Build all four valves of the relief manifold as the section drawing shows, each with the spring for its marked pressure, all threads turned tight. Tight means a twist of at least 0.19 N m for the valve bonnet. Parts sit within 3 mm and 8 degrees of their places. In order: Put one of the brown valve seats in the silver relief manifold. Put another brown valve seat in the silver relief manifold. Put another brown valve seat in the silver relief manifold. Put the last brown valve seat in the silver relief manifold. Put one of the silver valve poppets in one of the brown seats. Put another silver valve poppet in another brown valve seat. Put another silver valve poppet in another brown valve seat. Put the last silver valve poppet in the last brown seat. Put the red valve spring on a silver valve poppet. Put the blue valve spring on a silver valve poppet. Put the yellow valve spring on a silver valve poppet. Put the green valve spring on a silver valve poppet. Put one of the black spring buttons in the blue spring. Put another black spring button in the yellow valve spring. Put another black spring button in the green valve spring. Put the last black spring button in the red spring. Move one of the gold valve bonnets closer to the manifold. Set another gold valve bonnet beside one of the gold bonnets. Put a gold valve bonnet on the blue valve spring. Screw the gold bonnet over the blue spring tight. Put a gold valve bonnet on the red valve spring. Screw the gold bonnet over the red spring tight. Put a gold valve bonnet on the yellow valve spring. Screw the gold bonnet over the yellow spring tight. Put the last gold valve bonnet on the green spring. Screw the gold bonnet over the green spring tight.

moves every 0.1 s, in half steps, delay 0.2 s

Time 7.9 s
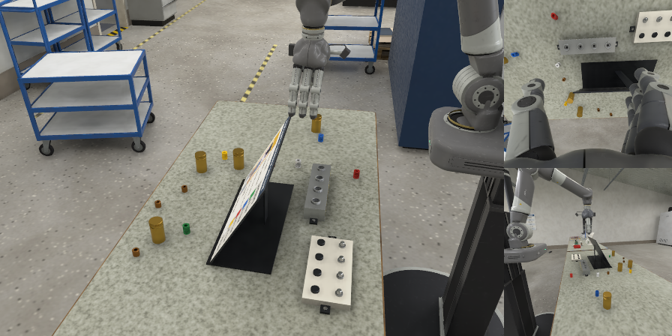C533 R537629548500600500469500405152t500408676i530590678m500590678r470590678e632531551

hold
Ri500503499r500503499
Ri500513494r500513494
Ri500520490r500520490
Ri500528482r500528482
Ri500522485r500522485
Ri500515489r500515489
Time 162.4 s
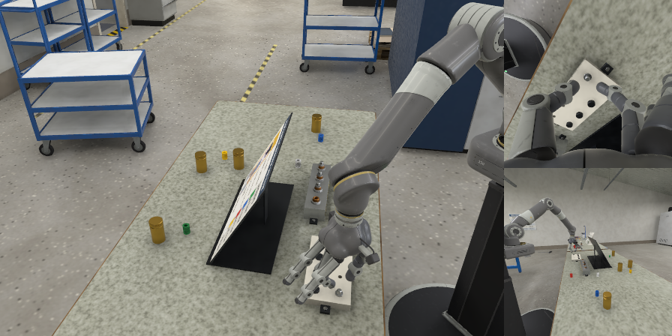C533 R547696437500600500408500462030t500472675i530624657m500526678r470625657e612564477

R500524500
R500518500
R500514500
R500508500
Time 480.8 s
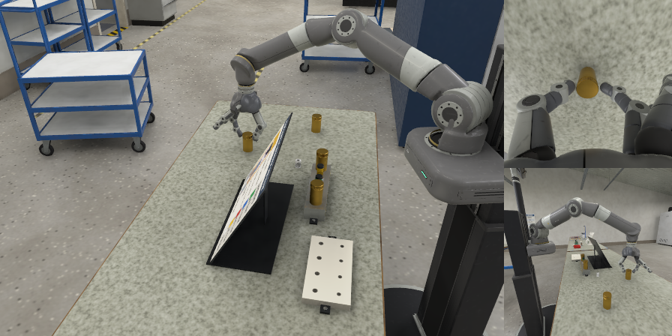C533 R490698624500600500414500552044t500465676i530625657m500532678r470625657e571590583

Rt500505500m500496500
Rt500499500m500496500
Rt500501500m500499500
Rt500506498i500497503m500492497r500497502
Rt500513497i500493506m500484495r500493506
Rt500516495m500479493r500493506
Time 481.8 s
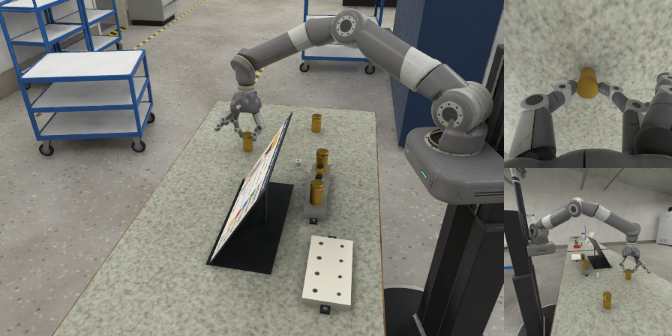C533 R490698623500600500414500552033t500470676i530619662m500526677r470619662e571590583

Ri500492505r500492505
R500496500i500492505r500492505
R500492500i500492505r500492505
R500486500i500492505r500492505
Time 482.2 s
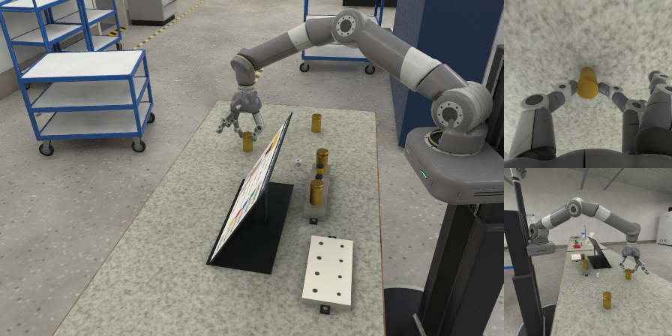C533 R490698623500600500414500552033t500470675i530609669m500527677r470609669e571590583

R500480500
R501476498
R501474498
R500478500
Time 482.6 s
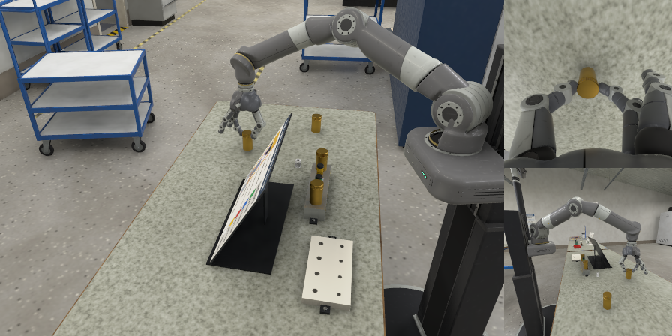C533 R490695624500600500414500552033t500470675i530600675m500527677r470599675e571588582

R500484500
hold
hold
hold
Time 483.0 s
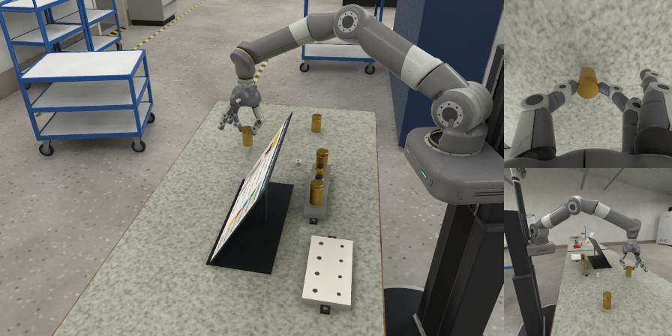C533 R490691624500600500414500552033t500470675i530598675m500527677r470598676e572586582

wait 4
R512494491
R524488479
R541480466500504500500
R555474454500506500500
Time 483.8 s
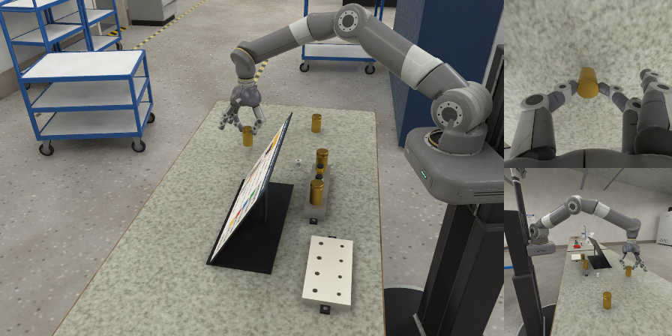C533 R491691623500600500414500552033t500470675i530598675m500527678r470598676e573585582

R569466446500506500500
R577458441500508500500e563416477
R581454441498508499500
R581452446498508499500
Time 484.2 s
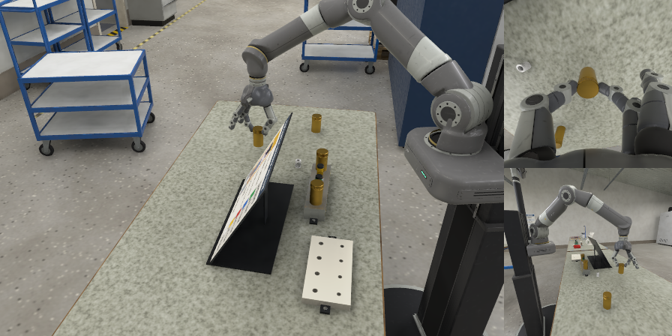C533 R502686614500600501416499555033t500470675i530598675m500527678r470598676e582569578

R578452446498510499500
R579450445498510499500
R579450445497508498500
R579450445497508498500
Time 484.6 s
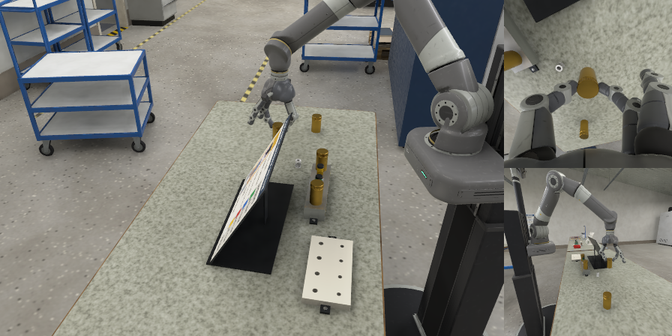C533 R520676601499600501420499560033t500470675i530598675m500527678r470598676e597552570

R575454440499508497500
R572456433499508497500
R567464426497506498500
R559474419497506498500
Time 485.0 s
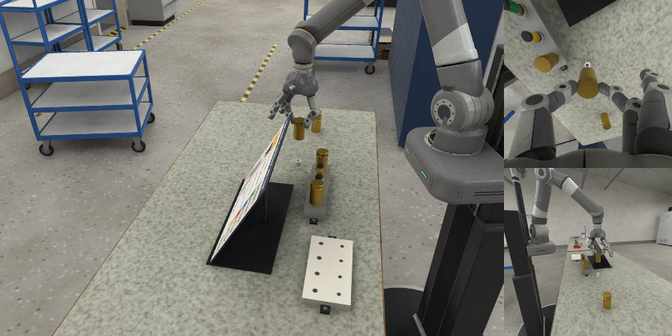C533 R538666589499600501424498565033t500470675i530598675m500527678r470598676e610538554

R543490412
R526502409498504499500
R511512423
R500516444
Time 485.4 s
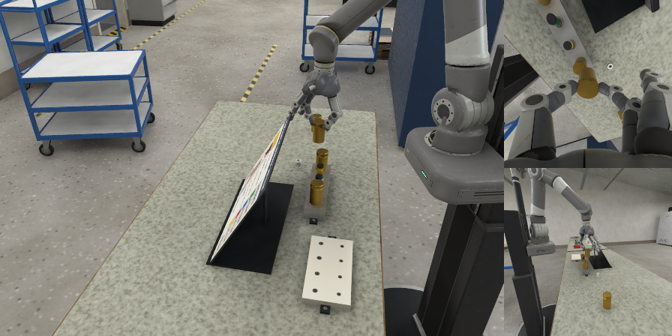C533 R550661574499600501427499569033t500470675i530598675m500527678r470598676e620530535

R495514465
R496510479498500499500
R498508487
R500504496
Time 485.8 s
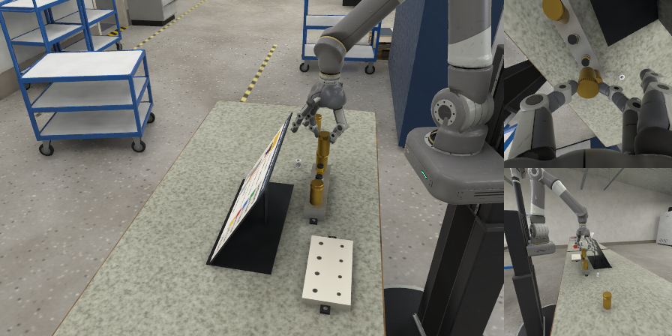C533 R552665558500600501428499569033t500471675i530598675m500527678r470598676e621529530

R500502500
hold
hold
hold
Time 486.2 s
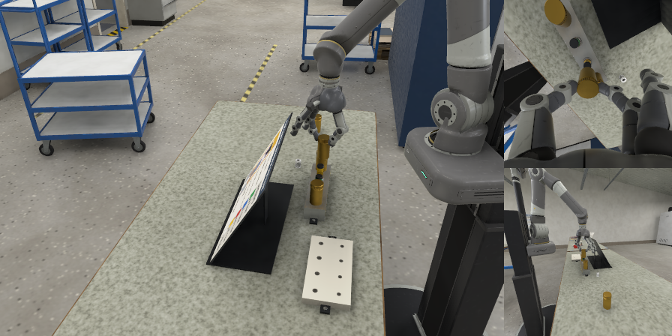C533 R552666556500600500428500570033t500471675i530598675m500527678r470598676e620530531

R496502495
R493510491
R493518489
R493520489e489506523
R495516492
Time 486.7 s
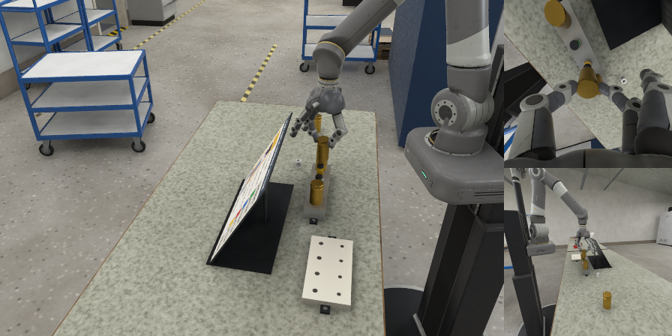C533 R551668555500600500428500570033t500471675i530598675m500527678r470598676e619530532

R498512499
R500516500
R500520500
R500526500
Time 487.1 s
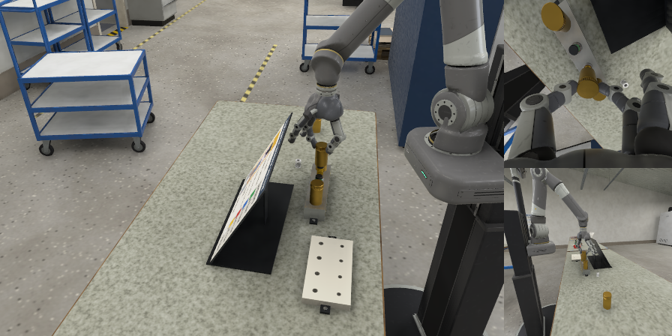C533 R550672554500600500428500570033t500471675i530598675m500527678r470598676e616531537

R500530500
R500530500
R500528500
R501524498
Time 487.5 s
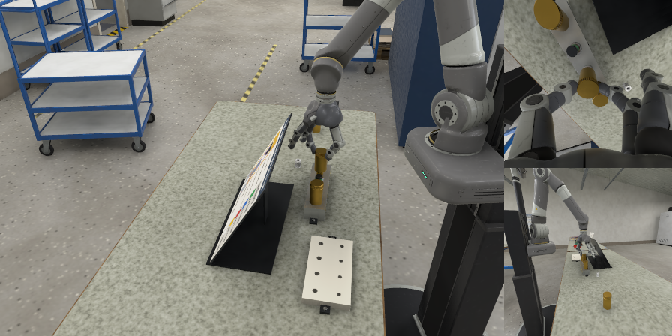C533 R550678554500600500428500570033t500471675i530598675m500527678r470598676e612533542

R501518498
R502510501
R500506500
R500504500
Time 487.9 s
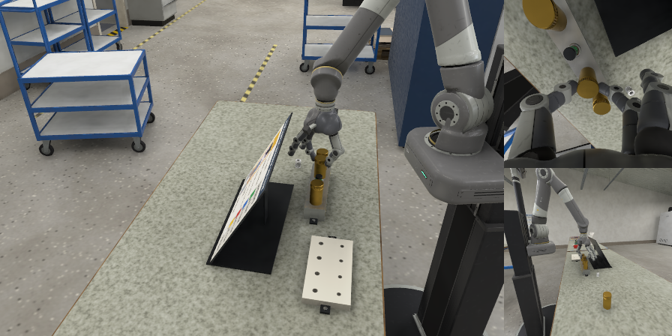C533 R550684554500600500428500569033t500471675i530598675m500527678r470598676e608535546

R501504498
hold
hold
R498500499500508500500
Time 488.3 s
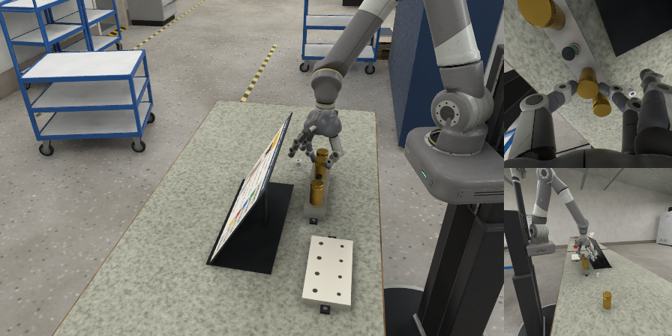C533 R550685554500600500428500570033t500471675i530598675m500527677r470598676e607536546

R500500500500520500500
R500500500500538500500t500513497r500501499
R500498500498550499500
R500498500498534499500
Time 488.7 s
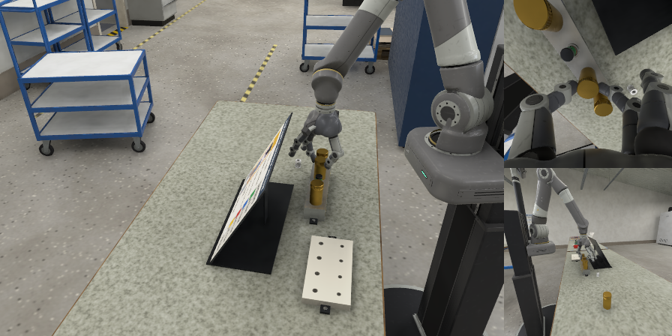C533 R550685554500600500433499575033t500471675i530598675m500527677r470598676e607536546

R500500500500512500500t500513496m500479493r500498500
hold
Rr500497501
Rt500510497m500484495
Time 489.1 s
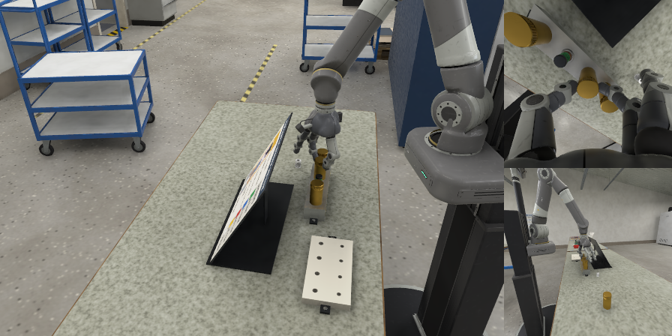C533 R550685554500600500454500589033t500470676i530598675m500527678r470598675e607535544

Rt500503499m500495499r500501500
Rt500499500m500501500
R500502500500498500500t500498500m500502500
R500502500500490500500t500497500m500503500
R500500500500458500500t500496500m500504500
R498500499500422500500t500496500e509504524
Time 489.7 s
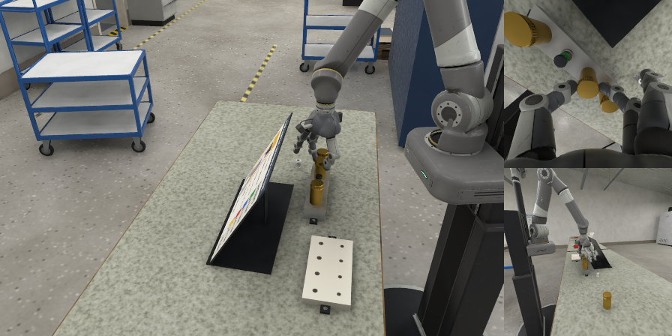C533 R550685554500600500452500588037t500469676i530598675m500529678r470597675e607535544

R498500499500406500500i500506497r500506497
R500500500500404500500i500514491r500516490
R501500498500404500500i500519488m500501500r500519489
R501500498500404500500i500517488r500518488
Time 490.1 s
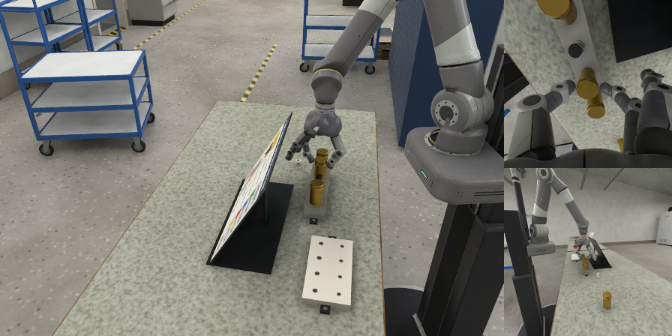C533 R550685554500600500411500546045t500465676i530601674m500532678r470599674e608536548

R500500500500404500500i500513490r500513490e511510529
R500500500501404498500i500506495r500507494
R500500500501404498500i500505496r500507494
R499500497500412500500i500505496
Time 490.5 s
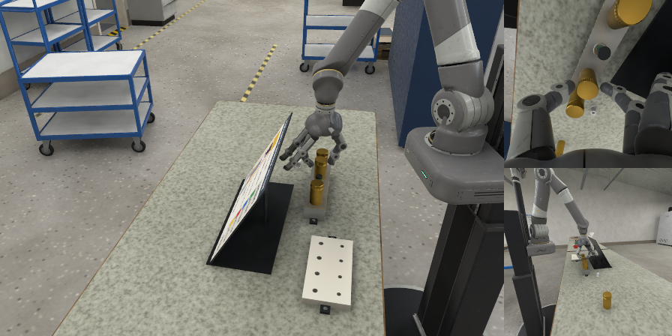C533 R550685554500600500404500473046t500464676i530619662m500533678r470617663e610537553

R501500498500446500500e510508522
Ri500503497
R500500500
R498500499500500500500i500501499
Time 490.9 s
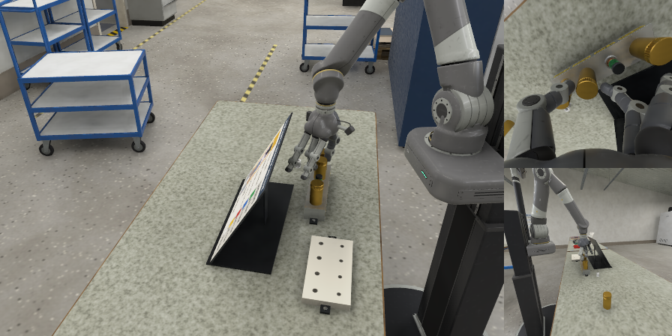C533 R550685553500600500430500428046t500464676i530623658m500533678r470624658e612539559

hold
hold
Rt500504500m500496500
Rt500505500m500495500
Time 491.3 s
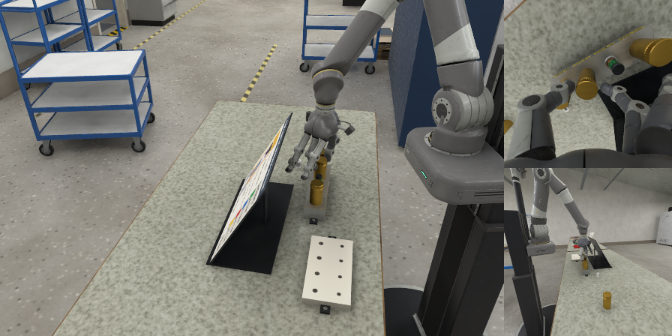C533 R550685553500600500430500428046t500464676i530625657m500533678r470624657e612540559

Rt500505500
Rt500501500m500495500
Rt500499500m500495500
Rt500499500
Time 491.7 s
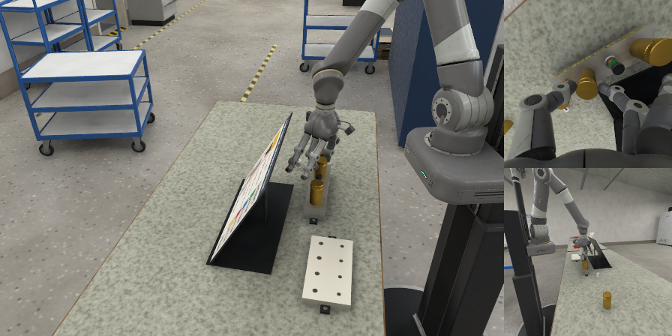C533 R550685553500600500430500428038t500467676i530625657m500529678r470624657e612540559

Rt500504499m500497499
Rt500510498i500495504m500490497r500497502
Rt500515496i500493506m500483494r500493506
Rt500515495i500493506m500481493r500490508
R500500500500508500500t500515495i500492506m500480493r500492506
R499498502500546500500t500515496i500492506r500494504
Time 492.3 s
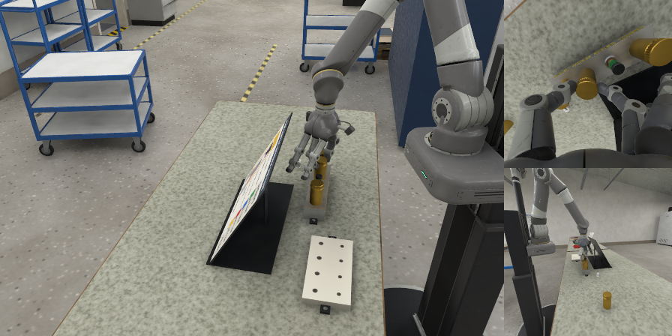C533 R550685553500600500430500428034t500468676i530621660m500526678r470619662e612540559

R499498502500584500500i500492506r500497502
R499500502500602500500i500492505
R499498502500606500500i500492505
R501498503500604500500i500492505r500503498
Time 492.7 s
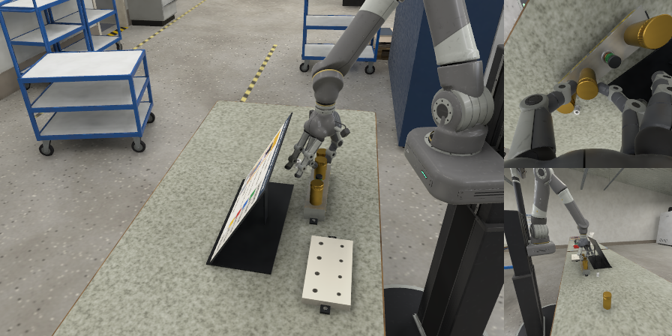C533 R550685553500600500410500456033t500469676i530612667m500526678r470606671e611538556

R501500503500604500500i500492505
R502500504500604500500e493494480
R502498504500604500500
R502500504500604500500
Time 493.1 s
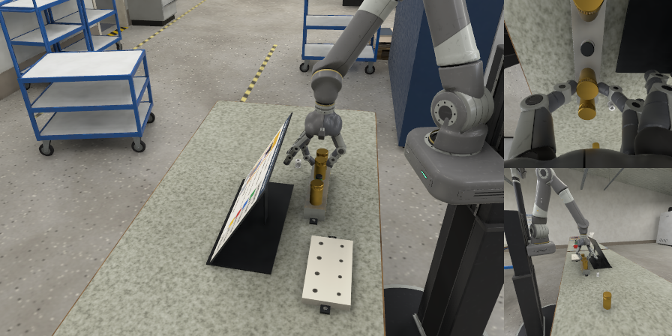C533 R550685554500600500403500525033t500470676i530604672m500526678r470605672e608536549

R503500502500596500500
R503498502500560500500
hold
hold
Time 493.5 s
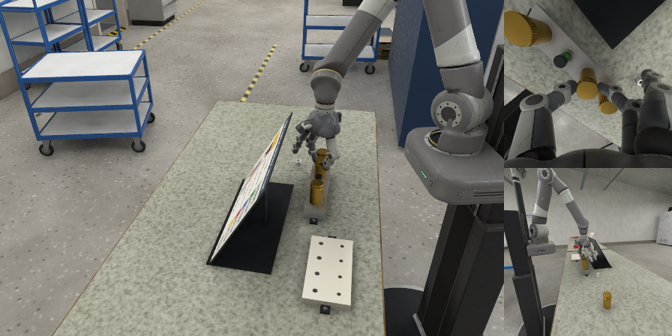C533 R550685554500600500451500587033t500469676i530600675m500526678r470606672e606535544

hold
Rt500507498m500490497r500501499
Rt500501500m500499500r500501500
Rt500498500m500501500
R503500499500488500500t500497500m500503500r500502499
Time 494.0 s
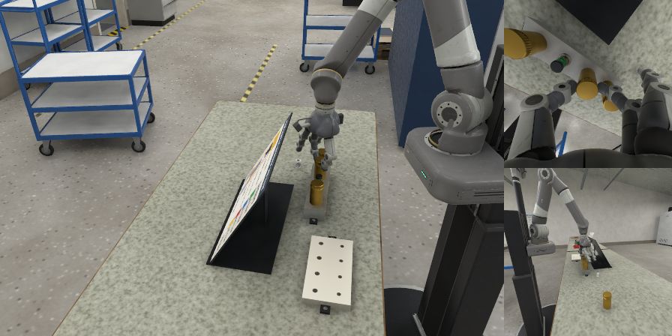C533 R550685554499600500467500594033t500469676i530599675m500526678r470605672e606535543

R503500499501452498500t500497500m500504500
R501500498501414498500t500496500i500507496m500506500r500506496e508504526
R498500499500398500500t500498500i500514491r500511492
R500500500498396499500i500519487m500503500r500509493
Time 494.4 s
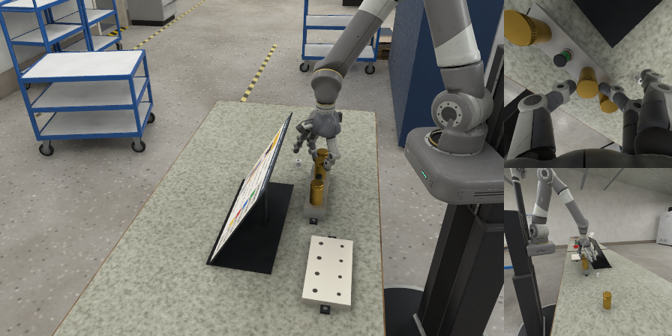C533 R550685554500600501444500583041t500466676i530600675m500530678r470607671e606535544

R501500498498396499500i500517487r500509493
R498500499500396500500i500512490r500509492
R500500500500398500500i500508494r500508493
R501500498500398500500r500506495e513510533
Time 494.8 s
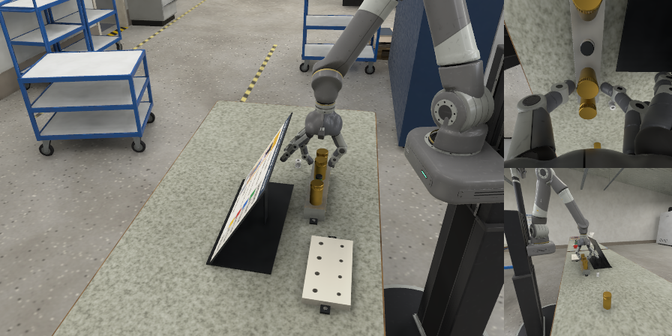C533 R550685554500600500401500517046t500464676i530618662m500533678r470617663e609537550

R501500498500396500500
R500500500500404500500
R500500500500442500500
hold
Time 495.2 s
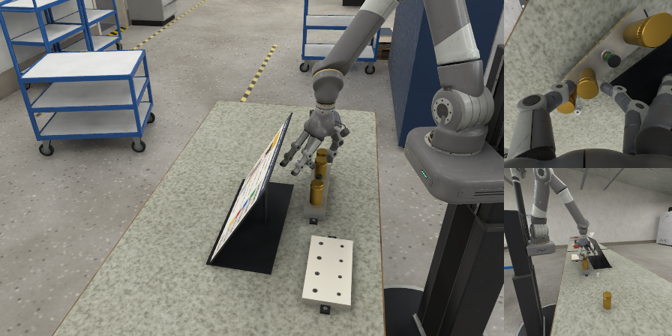C533 R550685554500600500419500441046t500464676i530625657m500533678r470625657e611538557

hold
hold
R500500500500500500500t500506500m500495500
hold
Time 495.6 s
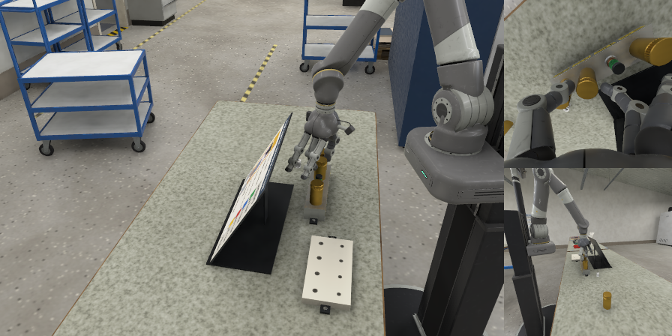C533 R550685553500600500430500429046t500464676i530624657m500533678r470625657e612539559

Rm500495500
Rt500501500m500495500
Rm500495500
Rt500502499m500499499
Rt500508498i500499501m500492498r500499501
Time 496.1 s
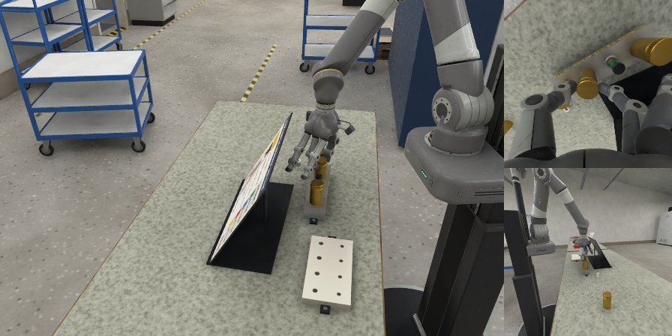C533 R550685553500600500430500428036t500468676i530624657m500527679r470625657e612539559

Rt500513496i500495504m500485495r500495504
Rt500516495i500492507m500480493r500491507
Ri500492506m500480493r500492507
R498500499500524500500i500492506m500480493r500492506
R498500499500568500500i500492506r500492506
R498500499500596500500i500492505r500492506
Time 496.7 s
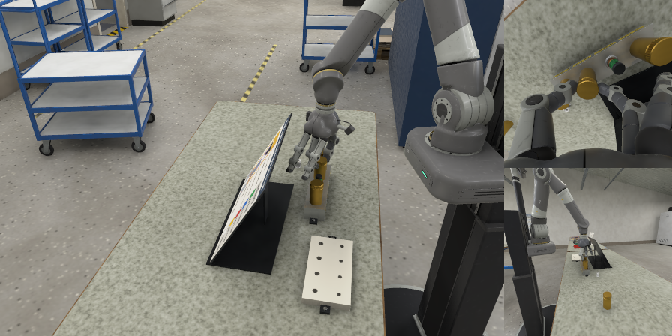C533 R550685554500600500430500428033t500470676i530618663m500526678r470617663e612539559

R499500502500604500500i500492505r500492505e490492473
R499500502500604500500i500492505r500493504
R499500502500604500500i500492505r500497502
R501500503500604500500i500493504r500496502
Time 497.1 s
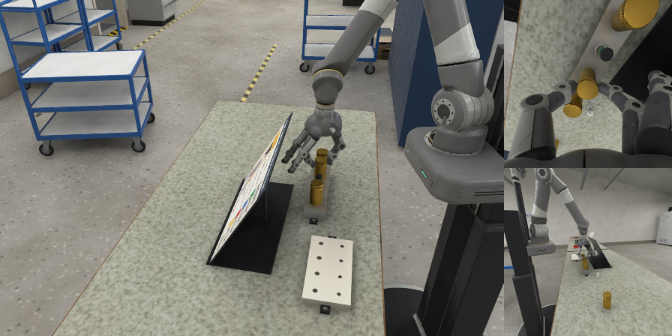C533 R550686554500600500401500485033t500470676i530608670m500526678r470609670e610538553

R501500503500604500500
R502500501500604500500r500498501e493496480
R503500502500604500500i500498501r500497501
R503500502500580500500
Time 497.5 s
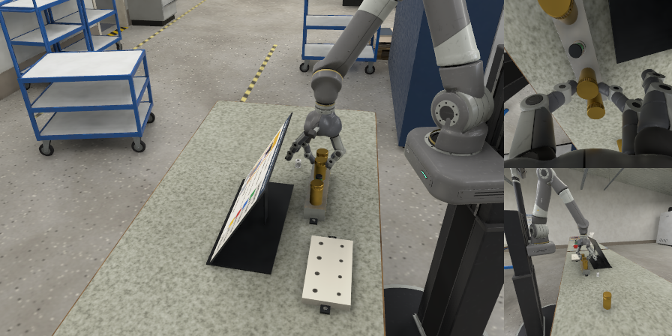C533 R550686554500600500421500561033t500470676i530600674m500526678r470602673e607536547

R502500501500536500500
Ri500498500r500496502
hold
Ri500498500r500496502
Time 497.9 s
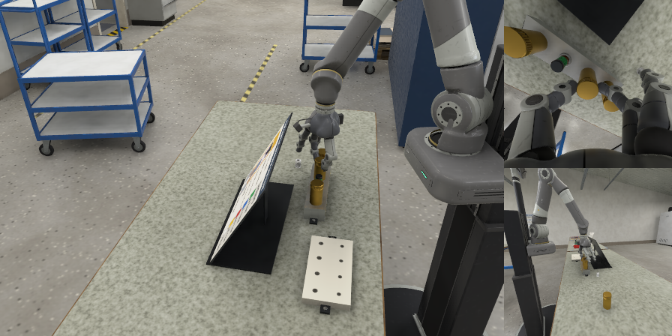C533 R550686554499600500466500594033t500470676i530598675m500526678r470599674e606535544

Rt500507498i500501500m500490497r500499500
Rt500499500m500499500r500502499
Rt500498500m500501500
R502500501501498498500t500497500m500503500
R503500499501472498500t500497500m500504500
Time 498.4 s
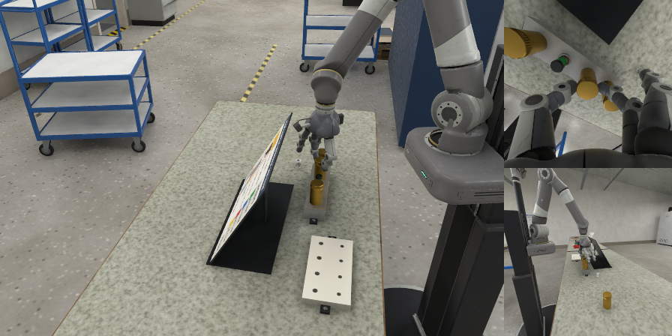C533 R550686554499600500466500594035t500469676i530598675m500527678r470597675e606535544

R498500499500432500500t500497500m500504500
R498500499500406500500i500505497r500505497
R500500500500396500500i500516491m500502500r500515491e511506529
R501500498498396499500i500519488m500502500r500516490
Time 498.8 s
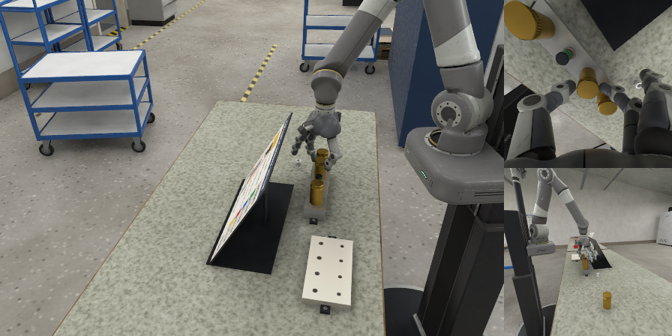C533 R550686554500600500436500577042t500466676i530598675m500531678r470598675e606536545

R500500500498398499500i500516489r500516489
R498500499500398500500i500511492r500513490
R499500497500398500500i500509493r500510492
R501500498500398500500i500507495r500507495e513510533
